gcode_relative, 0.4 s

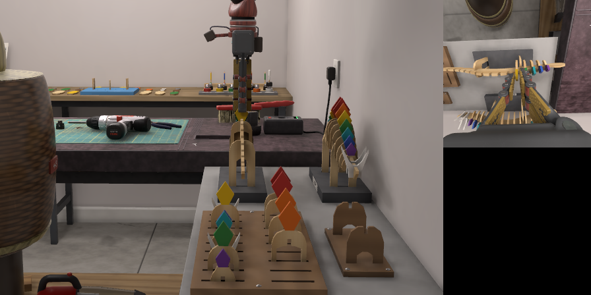R 603 285 180, 0 0 -100, 3 100 0, 12. Camera 527 -1311 382, 2 98 -19, 100 -2 0

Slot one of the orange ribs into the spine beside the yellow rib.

G91 G1 X0.2 Y0.1 Z9.1 A0.0 B0.0 C0.0 S13.0
